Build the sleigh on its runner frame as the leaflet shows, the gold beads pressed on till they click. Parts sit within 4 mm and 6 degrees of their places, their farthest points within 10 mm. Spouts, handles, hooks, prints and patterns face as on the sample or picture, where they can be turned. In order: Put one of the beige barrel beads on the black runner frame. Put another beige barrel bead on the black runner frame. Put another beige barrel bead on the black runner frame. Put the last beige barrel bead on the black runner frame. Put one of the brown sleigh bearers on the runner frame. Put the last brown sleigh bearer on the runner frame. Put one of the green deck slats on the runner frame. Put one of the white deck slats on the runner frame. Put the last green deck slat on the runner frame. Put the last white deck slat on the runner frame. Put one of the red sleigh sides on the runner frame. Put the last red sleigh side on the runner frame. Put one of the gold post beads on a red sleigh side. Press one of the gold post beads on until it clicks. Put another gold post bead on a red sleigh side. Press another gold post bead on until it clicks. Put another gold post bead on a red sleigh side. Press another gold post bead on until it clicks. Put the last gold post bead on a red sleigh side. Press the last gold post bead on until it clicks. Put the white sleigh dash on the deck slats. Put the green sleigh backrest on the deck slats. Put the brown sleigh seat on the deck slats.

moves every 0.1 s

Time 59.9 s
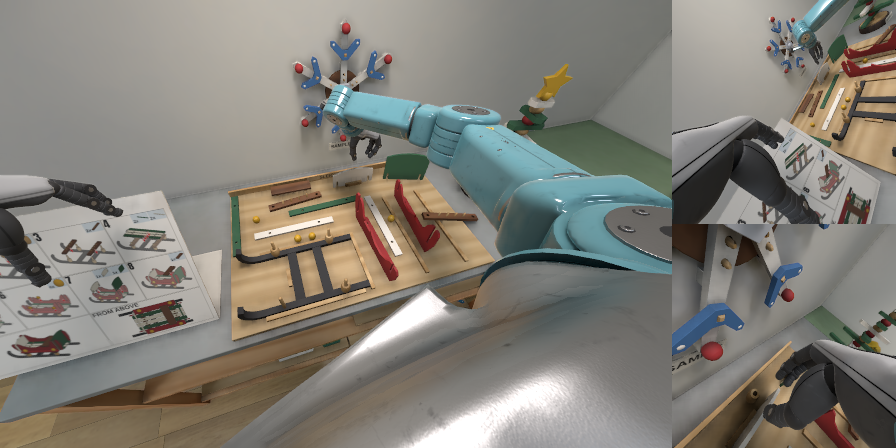C552 R522607406494599513590500544038t515520624i524573626m506573625e554551338 L408564294500600500481500402096t515512623i521394624m504394625e375528204 E465552

Re507513505 Le498513504
Re506512505 Le498512504
Re505511504 L500500500e498511504
R500501500e504511504 Le498511504
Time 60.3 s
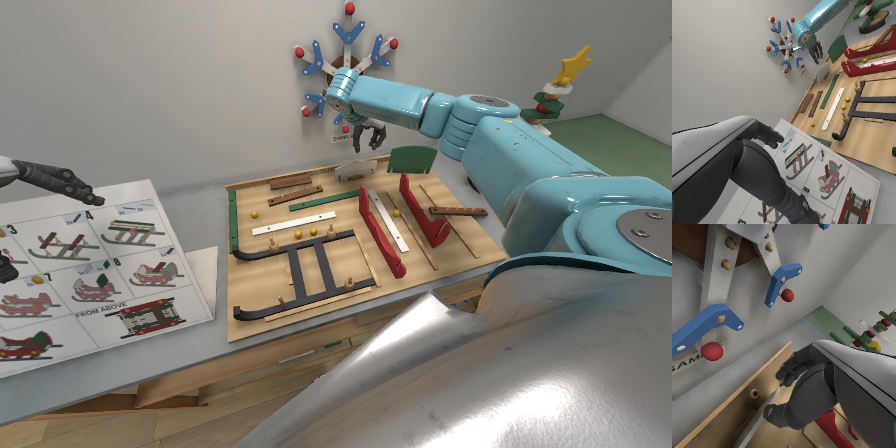C552 R524598403493599513590500544038t515520624i524573626m506573625e559548337 L409555291500600500481500402096t515512623i521394624m504394625e376524203 E465552

Re503509503 Le498509504
Re502508502 L500501500e499507503
Le499504501
R500501500 L500501500
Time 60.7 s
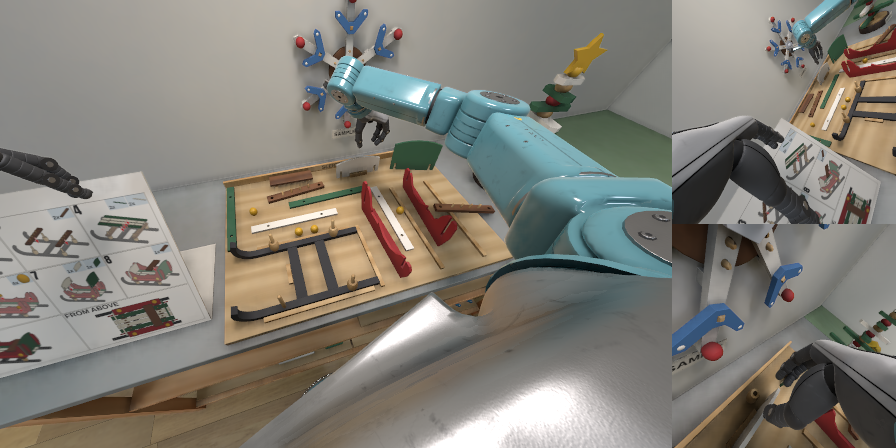C552 R525593402493599513590500544038t515520624i524573626m506573625e561546337 L411550290500600500481500402096t515512623i521394624m504394625e377523203 E465552

hold
hold
hold
R502510507501504500500
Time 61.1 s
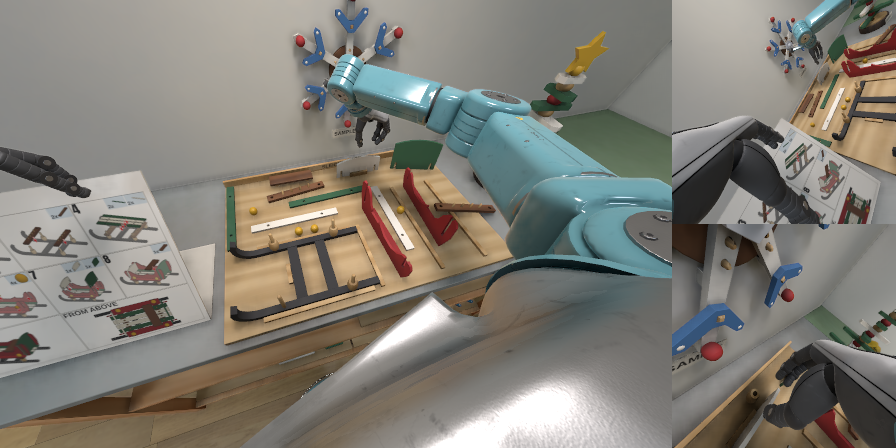C552 R525593402493599513590500544038t515520624i524573626m506573625e561546337 L411550290500600500481500402096t515512623i521394624m504394625e377522203 E465552

R504518514501508500500
R504526514501509500500
R504529511501507500500
R503526507501504500500
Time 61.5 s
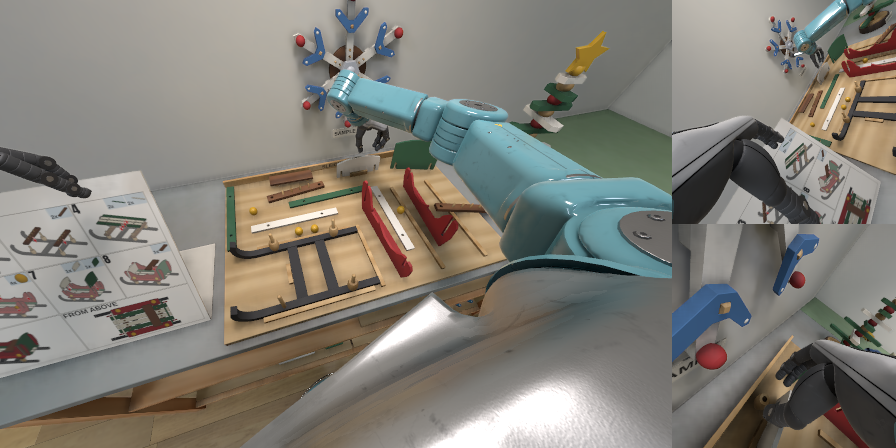C552 R527603407495599514594500533038t515520624i524573626m506573625e554550337 L411550290500600500481500402096t515512623i521394624m504394625e377522203 E465552

R501519504500502500500
R500511501
R500504500
hold
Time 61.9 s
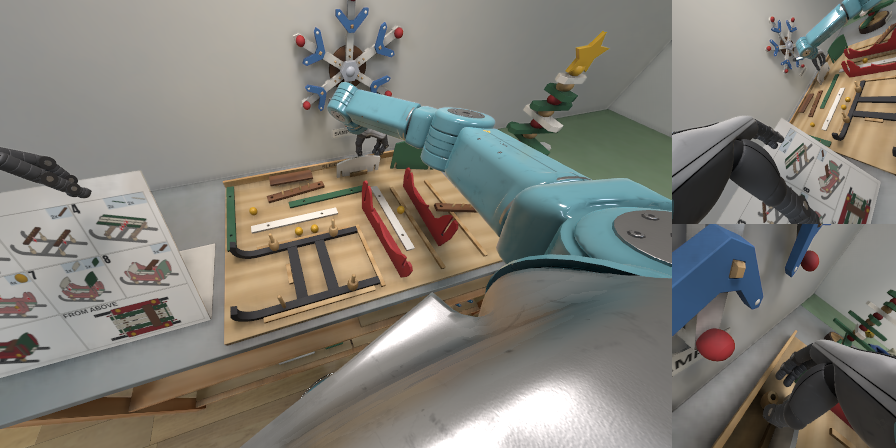C552 R527608408495599515595500531038t515520624i524573626m506573625e551553337 L411550290500600500481500402096t515512623i521394624m504394625e377522203 E465552

hold
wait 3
R500505500
R500510500501500500500
R500514500
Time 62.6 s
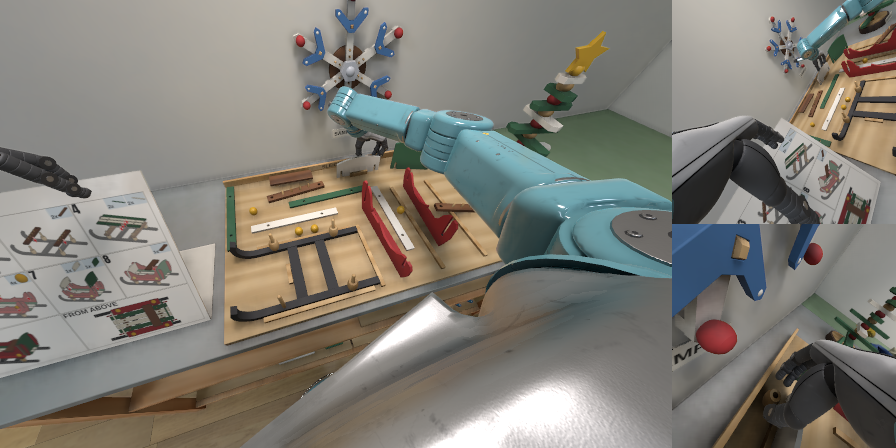C552 R527611408495599515595500532038t515520624i524573626m506573625e551554337 L411550290500600500481500402096t515512623i521394624m504394625e377522203 E465552

R500514500t500503500i500496500m500497500
R500512500i500498500m500499500
R500509500t500507499i500496499m500497499
R500505500t499500500i500498500m500499500
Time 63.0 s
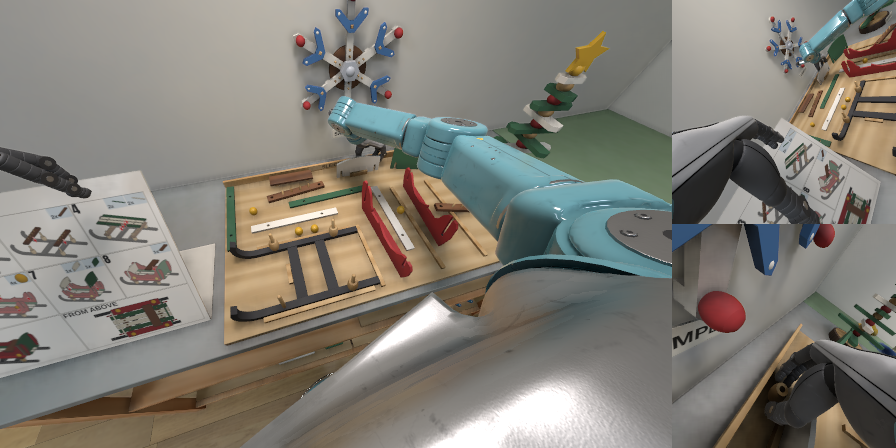C552 R527615408495599515595500531030t515525624i524569625m506571625e550556336 L411550290500600500481500402096t515512623i521394624m504394625e377522203 E465552

Rt500503499i500497499m500498499
R500500500t500500501i500499500m500499500
Rt500502500i500499500
Rt500505499i500498500m500498500
Rt500504500i500496500m500496500
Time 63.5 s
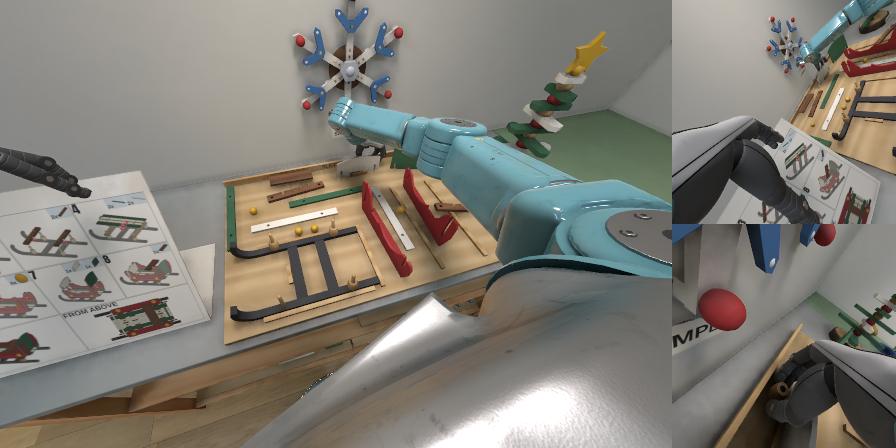C552 R527616408495599515595500532025t515528624i524566625m506569625e550556336 L411550290500600500481500402096t515512623i521394624m504394625e377522203 E465552

Rt500503500i500496500m500491500
Rt500502500i500496500m500496500
Rt500503500i500496500m500496500
Rt500501500i500501500m501500500
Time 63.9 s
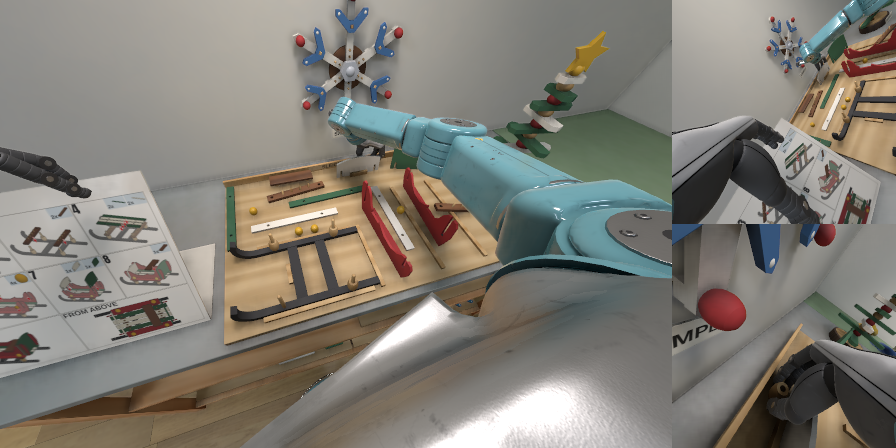C552 R527616408495599515595500532019t515529624i524562625m506563625e550556336 L411550290500600500481500402096t515512623i521394624m504394625e377522203 E465552

Rt500504499i500499499m500498499
Rt501507498i499498499m500497499
hold
Ri499497500m500496499
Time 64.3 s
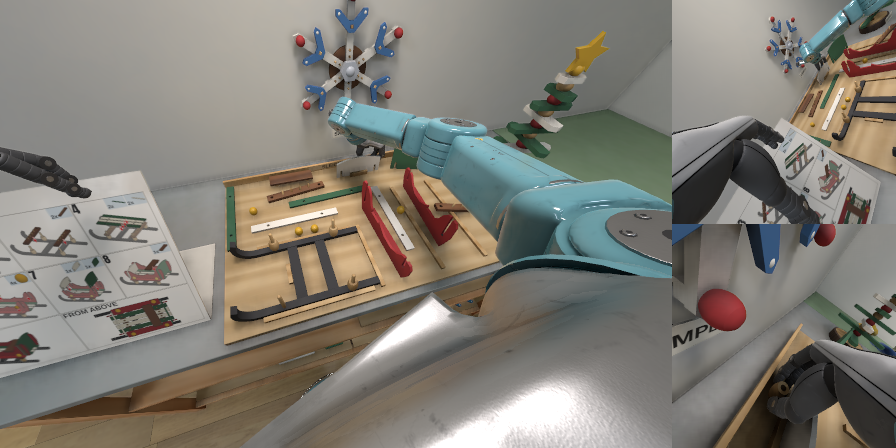C552 R527616408495599515595500532018t516531624i524563625m506564625e550556336 L411550290500600500481500402096t515512623i521394624m504394625e377522203 E465552

Ri500496499
hold
R500498500t500506499
R500487500
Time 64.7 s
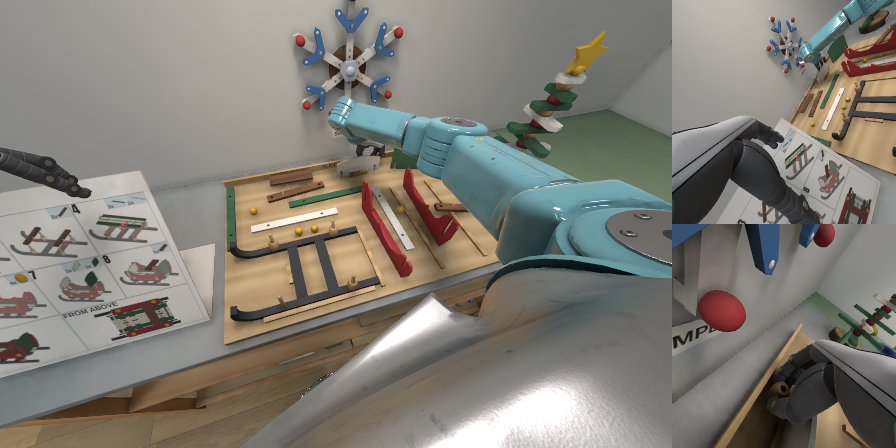C552 R527615408495599515595500532017t515530624i524562625m506563625e550556336 L411550290500600500481500402096t515512623i521394624m504394625e377522203 E465552

R500473500
R499460497500499500500e512480505
R496454491500497500500
R491459479499492500500
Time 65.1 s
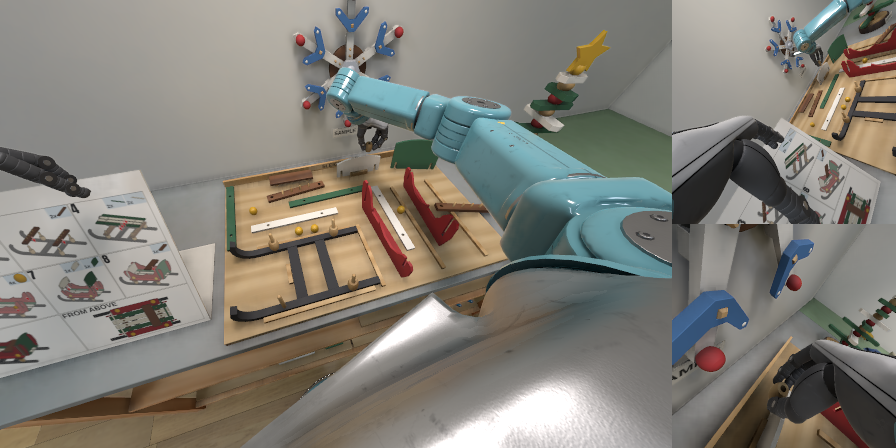C552 R526600406495599516594499534017t515530624i524562625m506563625e555549337 L411550290500600500481500402096t515512623i521394624m504394625e377522203 E465552

R486470467499487500500
R483483459500483500500
R481494456500481500500
R480499455499481500500
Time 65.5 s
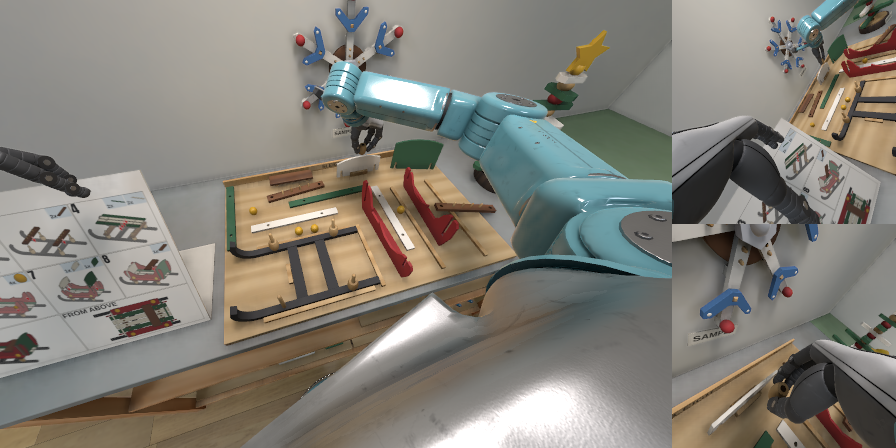C552 R518591388491599514582499557017t515530624i524562625m506563625e567547336 L411550290500600500481500402096t515512623i521394624m504394625e377522203 E465552

R482500457499483500500e513499497
R489500473499489500500
R495501490
hold
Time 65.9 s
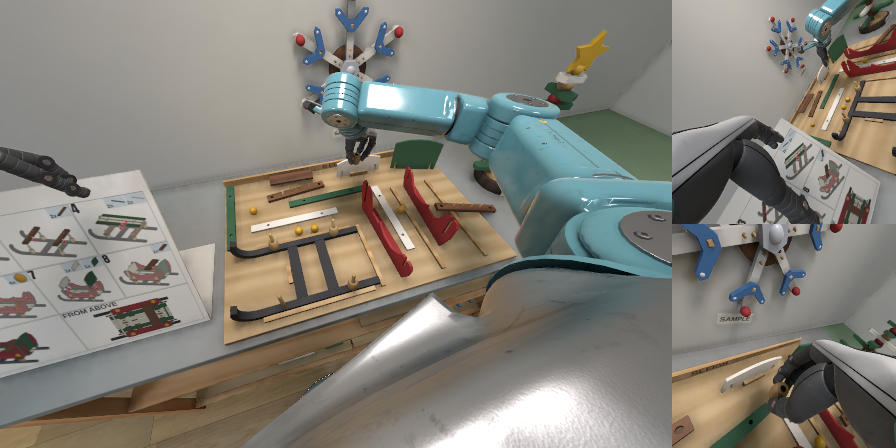C552 R514591378489599512574499568017t515530624i524562625m506563625e570547335 L411550290500600500481500402096t515512623i521394624m504394625e377522203 E465552

hold
R500501500499500500500
L500501500
R500501501e500497499 Le500499500
